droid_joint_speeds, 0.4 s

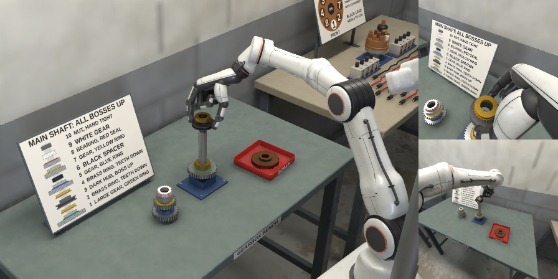R joints 11 32 67 21 75 -58, 761 45 259, -15 40 -91, 93 36 0, 42, tips 21 23 176, 22 108 178, 9 64 89, -14 61 79, -31 60 72. Torso joints 523. Base. Camera -439 1083 1202, 63 -56 -54, -66 -75 1

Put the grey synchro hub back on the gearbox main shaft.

[0.00, 0.02, 0.13, 0.10, -0.14, -0.07, 0.80, 0.000, 0.000, 0.000, 0.000, 0.000, 0.000, 0.000, 0.000, 0.000, 0.000, 0.000, 0.000, 0.000, 0.000, 0.000, 0.000, 0.000, 0.000, 0.000]
